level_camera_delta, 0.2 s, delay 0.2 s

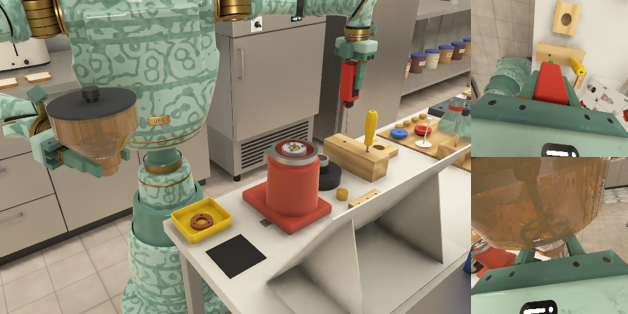R -219 294 529, 86 18 -48, -48 0 -88, 52. L 322 335 1025, 0 100 -2, 52 -1 -85, 42. Base. Camera 1374, -2 49 87, 100 3 0

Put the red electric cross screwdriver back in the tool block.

R500500500500500500490 L498527497500500500492 B500500500
